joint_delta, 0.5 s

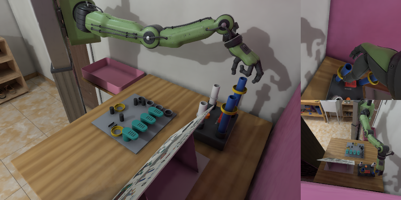R joints 75 45 33 -73 31, 604 -673 275, 16 2 -99, 38 -93 4, 71, tips 15 3 125, 24 90 125, 7 90 125, -10 40 66. Torso joints 674. Base. Camera 13 -1159 662, 28 74 -61, 94 -35 0

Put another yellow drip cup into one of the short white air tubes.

R511501498496488500t500500500i500500500m500500500r500500500 T502 B500500500
